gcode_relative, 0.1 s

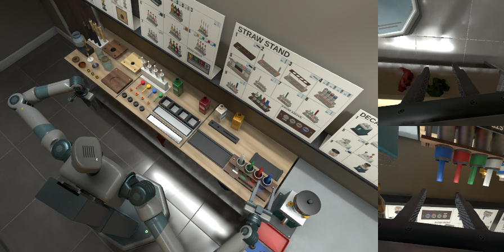R 399 -773 222, 99 0 -11, 0 100 0, 72. L 422 425 85, 0 0 -100, 0 100 0, 55. Base. Camera -37 -578 1488, 40 23 -89, 46 -89 -2

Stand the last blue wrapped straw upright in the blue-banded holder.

T1 G91 G1 X-20.4 Y6.9 Z3.9 A0.1 B7.6 C-0.1 S95.9
